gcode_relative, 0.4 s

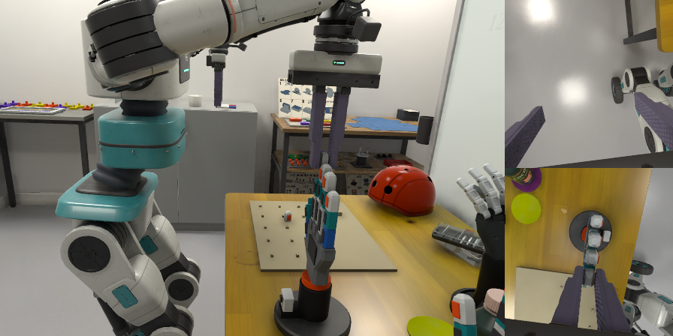R 417 -421 280, 0 0 -100, -100 -1 0, 17. L 220 380 275, 0 0 -100, 0 -100 0, 128. Base. Camera 265 -973 432, 7 95 -29, 100 -5 5

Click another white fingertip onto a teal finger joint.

T1 G91 G1 X0.1 Y-0.2 Z-3.0 A0.0 B0.0 C0.6 S0.0
